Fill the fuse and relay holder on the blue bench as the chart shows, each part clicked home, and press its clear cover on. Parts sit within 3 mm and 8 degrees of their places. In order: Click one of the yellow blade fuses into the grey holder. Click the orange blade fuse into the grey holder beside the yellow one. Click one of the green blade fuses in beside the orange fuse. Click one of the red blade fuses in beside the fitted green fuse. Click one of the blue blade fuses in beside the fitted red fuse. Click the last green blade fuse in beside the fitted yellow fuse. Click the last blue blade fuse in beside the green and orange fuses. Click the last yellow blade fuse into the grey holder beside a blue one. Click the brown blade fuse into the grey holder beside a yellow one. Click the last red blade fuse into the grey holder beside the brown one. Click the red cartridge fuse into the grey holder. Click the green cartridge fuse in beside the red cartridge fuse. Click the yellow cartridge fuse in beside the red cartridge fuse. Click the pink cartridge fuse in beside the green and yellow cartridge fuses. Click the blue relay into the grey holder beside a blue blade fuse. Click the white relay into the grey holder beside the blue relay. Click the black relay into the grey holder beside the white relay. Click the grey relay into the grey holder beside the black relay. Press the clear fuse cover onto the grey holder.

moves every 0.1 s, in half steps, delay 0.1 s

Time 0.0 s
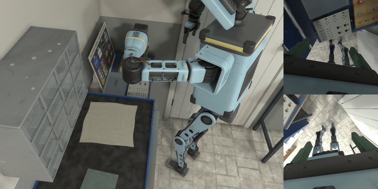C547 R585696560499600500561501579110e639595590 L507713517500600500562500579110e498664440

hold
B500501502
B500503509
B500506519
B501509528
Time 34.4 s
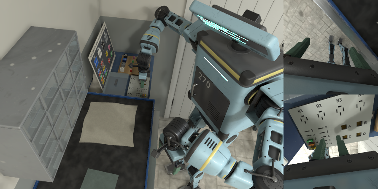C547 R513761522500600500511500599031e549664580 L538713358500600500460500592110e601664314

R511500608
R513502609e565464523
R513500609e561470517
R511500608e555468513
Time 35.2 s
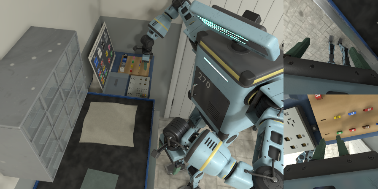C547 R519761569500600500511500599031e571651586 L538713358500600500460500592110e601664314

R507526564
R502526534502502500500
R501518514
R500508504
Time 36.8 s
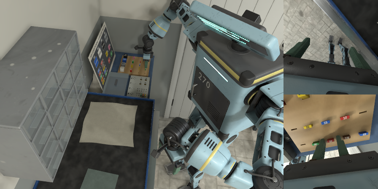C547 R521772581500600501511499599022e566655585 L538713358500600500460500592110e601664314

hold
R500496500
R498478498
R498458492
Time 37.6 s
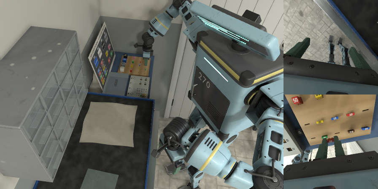C547 R519762573500600501511499599019e570651586 L538713358500600500460500592110e601664314

R481496391e462526494
R483500393
R483498391498500500500
R483500391
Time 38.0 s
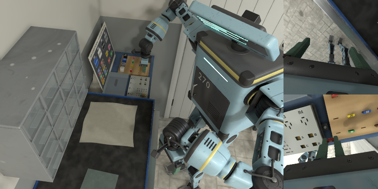C547 R515761548500600501511499599018e560657584 L538713358500600500460500592110e601664314

R483500393
R483500393
R483500395
R483502393
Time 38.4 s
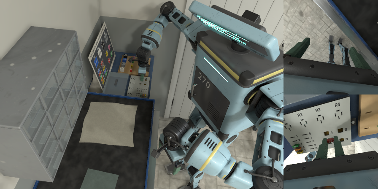C547 R512761527500600500511500599018e549664580 L538713358500600500460500592110e601664314

R483502399
R486506409
R489510432e450526456
R494514456
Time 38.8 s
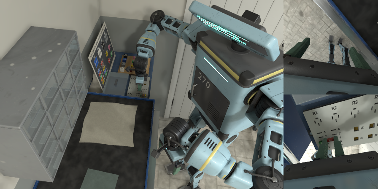C547 R508762503500600500511500599018e532675568 L538713358500600500460500592110e601664314

R497510480
hold
R500502500
hold
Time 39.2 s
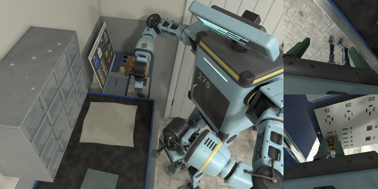C547 R507763500500600500512500599018e530676565 L538713358500600500460500592110e601664313

hold
hold
R500502502
R500504502
R500508500
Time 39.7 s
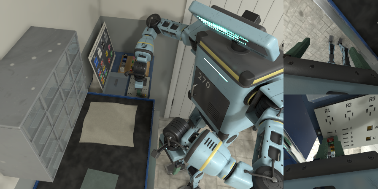C547 R507764499500600500511500599018e530676565 L538713358500600500460500592110e601664313

R500508500
R500510500
R500512500
R500514500
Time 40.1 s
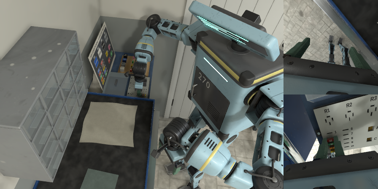C547 R507765499500600500511500599018e530677565 L538713358500600500460500592110e601664314

R500518502
R500520502
R500522502
hold
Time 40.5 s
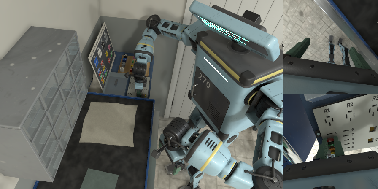C547 R507767499500600500512500599018e530677565 L538713358500600500460500592110e601664314

hold
R500510500
R500504502
R500502500
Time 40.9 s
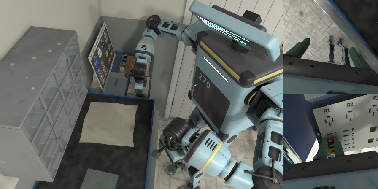C547 R507767499500600500512500599018e529678565 L538713358500600500460500592110e601664314

hold
hold
hold
R500506500
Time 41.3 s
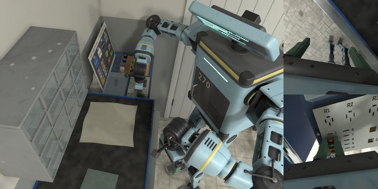C547 R507767499500600500512500599018e529678565 L538713358500600500460500592110e601664313

R500510500
R500512500
R500516500
hold
R500514502500500500500
R500510502
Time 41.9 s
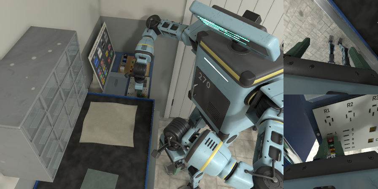C547 R507767499500600500512500599018e529678565 L538713358500600500460500592110e601664314

R500504502
hold
R500502500
hold
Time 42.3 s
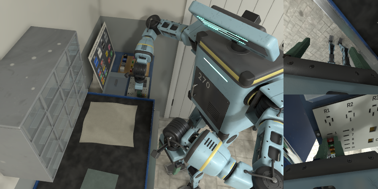C547 R507767499500600500512500599018e530678565 L538713358500600500460500592110e601664313

hold
R500502500500500500510
hold
hold
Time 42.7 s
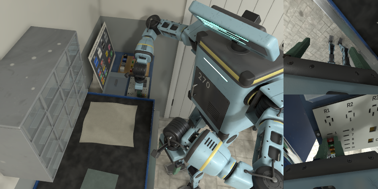C547 R507767499500600500512500599028e530678565 L538713358500600500460500592110e601664313

hold
R500490502
R500472506
R501464528
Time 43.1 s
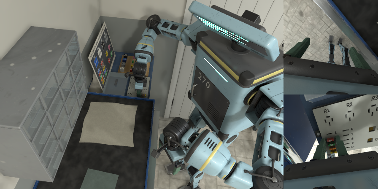C547 R507764500500600500512500599028e530676566 L538713358500600500460500592110e601664313

R503472560
R502484588500500500503
R501494604
R501498610
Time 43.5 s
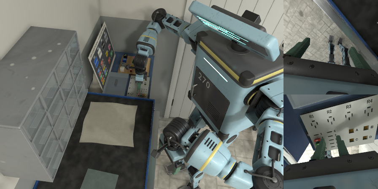C547 R508760514500600500512500599031e538671573 L538713358500600500460500592110e601664313

R501500612
R501502612
R501502610
R501500610e553474519
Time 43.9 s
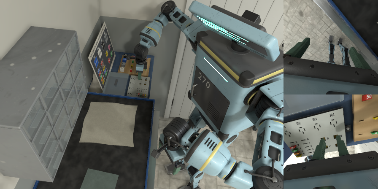C547 R508760541500600500511500599031e555660582 L538713358500600500460500592110e601664313

R499500612
R499500612
R503504612
R501508606
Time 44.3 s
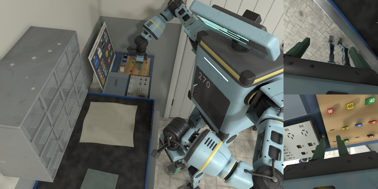C547 R508760565500600500511500599031e564655585 L538713358500600500460500592110e601664314

R501516598
R500524576
R500530546
R499526520
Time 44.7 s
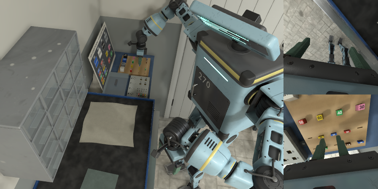C547 R509765581500600500511501599031e564656585 L538713358500600500460500592110e601664314

R500514506
R500506500
hold
hold
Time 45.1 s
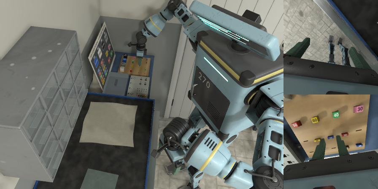C547 R509767582499600500511500599031e563656585 L538713358500600500460500592110e601664314

hold
R500510500
R502520502
R500522502500500498500
R500516500
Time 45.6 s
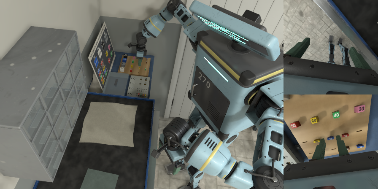C547 R509769583500600500511500599031e561658584 L538713358500600500460500592110e601664314

R500512498
R502506500
hold
hold
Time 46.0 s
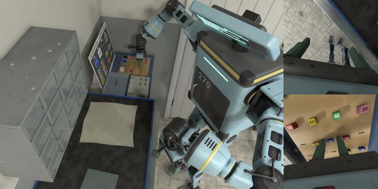C547 R509771582500600500511500599031e559659584 L538713358500600500460500592110e601664314

R500500500500500500469
hold
hold
hold
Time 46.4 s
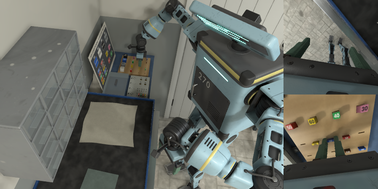C547 R509771582500600500511500599018e559659584 L538713358500600500460500592110e601664314

R500498500
R498480498
R498460490
R498452464e526486507
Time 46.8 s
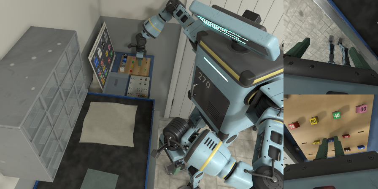C547 R508767582500600500511500599018e562657584 L537713358500600500460500592110e601664314

R497456432e520492505
R494472408
R493488396
R495498390500500500500
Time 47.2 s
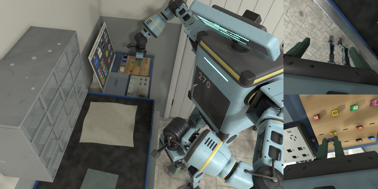C547 R508761567500600500512500599018e564656585 L538713358500600500460500592110e601664314

R493500388
R495500390
R495500392
R493500390
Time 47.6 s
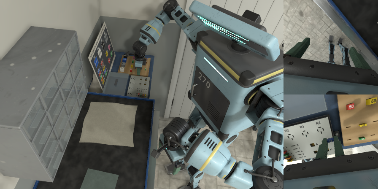C547 R506761540500600500512500599018e553661581 L538713358500600500460500592110e601664314

R493500390
R493500390
R495500390
R495502398
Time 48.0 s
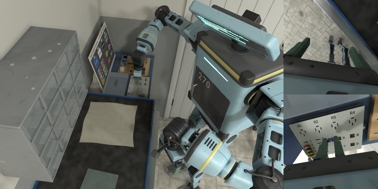C547 R504761516500600500512500599018e540670574 L538713358500600500460500592110e601664314

R496506410e442530453
R495510430
R496514456
R501512480
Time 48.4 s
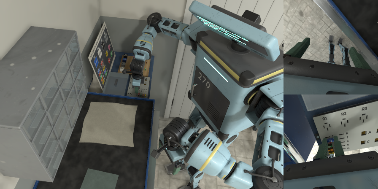C547 R503763501500600500512500599018e530676565 L537713358500600500460500592110e601664314

R500506494
hold
R500500500
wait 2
R502502500
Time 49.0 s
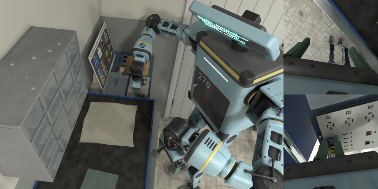C547 R503764500500600500512500599018e529676565 L538713358500600500460500592110e601664314

R502506500
R502508500
R500508500
R500508500
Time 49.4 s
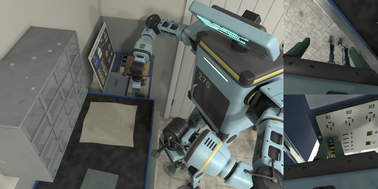C547 R504765500500600500512500599018e529677564 L538713358500600500460500592110e601664314

R502510500
R500514500
R500516500
R500518502
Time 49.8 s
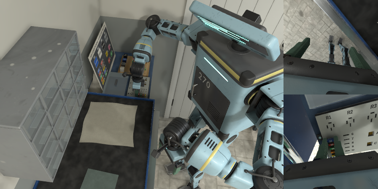C547 R504766500500600500512500599018e529677564 L538713358500600500460500592110e601664314

R502520502
R500518502
hold
R500506502
R500500502
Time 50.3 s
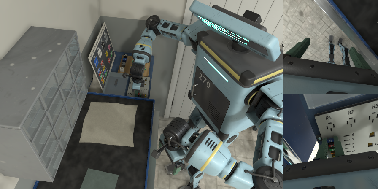C547 R504767500500600500512500599018e529678564 L538713358500600500460500592110e601664314

R500498500
hold
hold
hold
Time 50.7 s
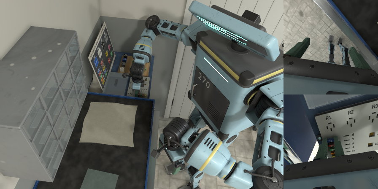C547 R504767500500600500512500599018e529678564 L538713358500600500460500592110e601664314

R500498500500500500510
hold
hold
hold
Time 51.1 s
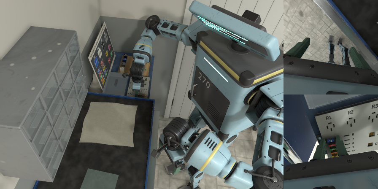C547 R504767500500600500512500599028e529678564 L538713358500600500460500592110e601664314

R500498502
R502484506
R503470514
R510472544
R518482575500500500503
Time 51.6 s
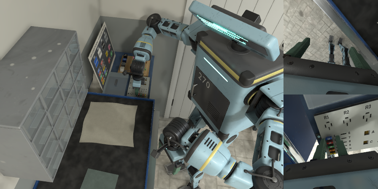C547 R504762504500600500512500599028e533674568 L538713358500600500460500592110e601664314

R523492597
R523498607
R523500607
R523500609
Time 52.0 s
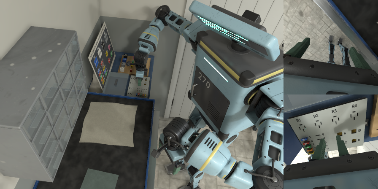C547 R510761526500600500511500599031e548665579 L538713358500600500460500592110e601664314

R523500609
R523500609e567462525
R523502609
R523504607
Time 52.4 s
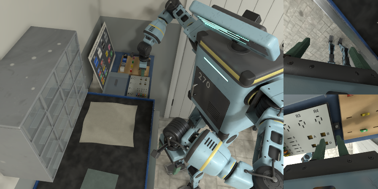C547 R514761547500600500511500599031e559658584 L538713358500600500460500592110e601664314

R523510603
R518516591
R513524563
R508528536
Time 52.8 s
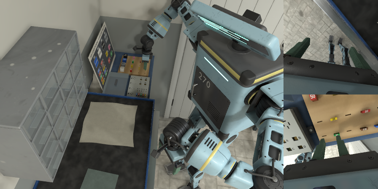C547 R519764569500600500511500599031e568652586 L538713358500600500460500592110e601664314

R503520514
hold
R500502500
hold
hold
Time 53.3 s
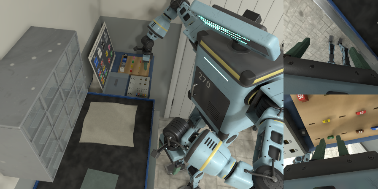C547 R519767571500600500511500599031e567653585 L538713358500600500460500592110e601664314

hold
R500510500
R500520500
R500520500
R500516498
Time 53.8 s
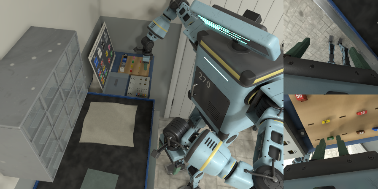C547 R519770571500600500511500599031e565654585 L538713358500600500460500592110e601664314

R500512500
R500506500
R500502500
R500500500500500500469
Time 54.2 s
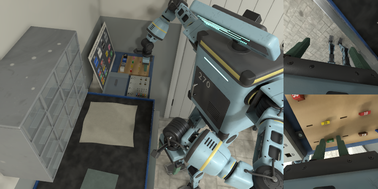C547 R519772571500600500511500599031e563655585 L538713358500600500460500592110e601664314

R500500500
hold
hold
R500498500
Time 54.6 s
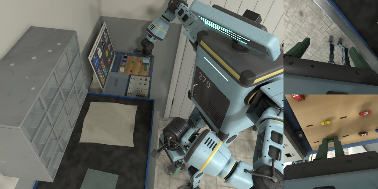C547 R519772571500600500511500599018e563655585 L538713358500600500460500592110e601664314

R500478498
R500458490e532486506
R500450460
R500458426
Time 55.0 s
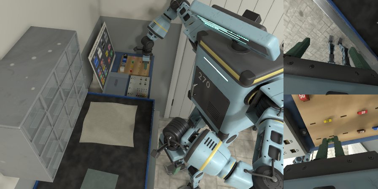C547 R519764567500600500511500599018e568653586 L538713358500600500460500592110e601664314

R499474404
R499488394
R499496390
R500500386
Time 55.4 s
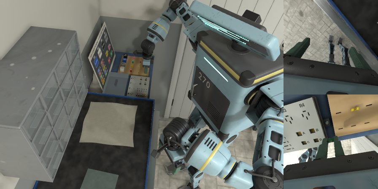C547 R519761545500600501512499599018e562656584 L538713358500600500460500592110e601664314

R500500386
R501500390
R501502396
R501506404
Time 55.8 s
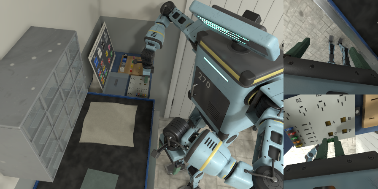C547 R519761521500600501512499599018e548665579 L538713358500600500460500592110e601664314

R500510426
R500514454
R501512478
hold
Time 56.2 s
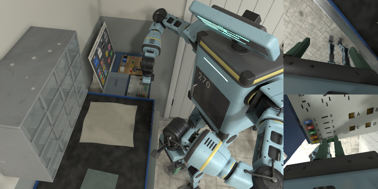C547 R519763509500600500512500599018e539672574 L538713358500600500460500592110e601664314

R500502502
hold
hold
hold
R500504500
